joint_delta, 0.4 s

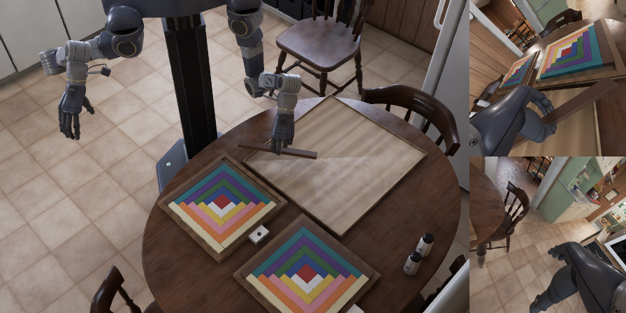R joints 99 75 -55 129 70 -102 43, 332 -401 264, 0 0 -100, 88 -48 0, 96, tips 15 -12 123, 21 106 124, 4 106 125, -13 107 122, -28 104 102. L joints 50 11 -33 116 31 -92 -31, 430 238 70, 3 -2 -100, -91 42 -3, 19, tips 15 -29 124, 24 -62 125, 7 -63 125, -10 -43 56, -22 -42 51. Torso joints 514. Base. Camera 1575 -97 1434, -64 10 -76, 21 98 -5

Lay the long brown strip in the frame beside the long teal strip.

L434604435399599527470485t501484495i498509497m500507497r500500500l500500500 B500500500
